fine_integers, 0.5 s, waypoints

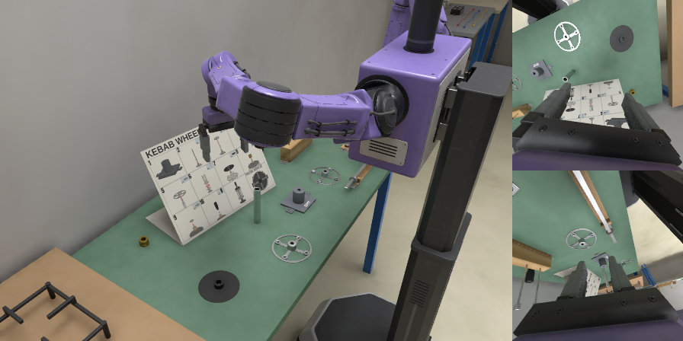R 256 -284 178, 10 59 -80, -94 31 11, 41. L 398 302 325, 0 0 -100, 50 87 0, 94. Base. Camera -180 1020 865, 47 -69 -55, -83 -56 0
25587,-28427,17792,-15006,21503,6279,4061,39804,30229,32488,8090,30345,30,9400,0,0,0

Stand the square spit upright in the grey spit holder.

22028,-25515,9376,-17715,17469,7303,4061,39807,30249,32471,8091,30356,43,9400,1,-1,-3
